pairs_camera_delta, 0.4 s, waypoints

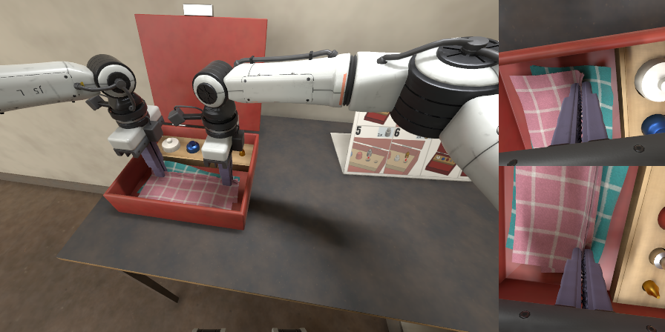R -58 36 526, -1 67 74, 16 -73 66, 3. L -244 13 545, 0 67 74, 15 -73 66, 3. Head 0 48. Camera 446, 0 -67 -74

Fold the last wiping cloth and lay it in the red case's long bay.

R: position x=+2 y=-7 z=+6 rotation rx=+0.0 ry=+0.3 rz=-0.3 grip=+15 | L: position x=+0 y=-6 z=+6 rotation rx=-0.2 ry=-0.3 rz=+0.1 grip=+17
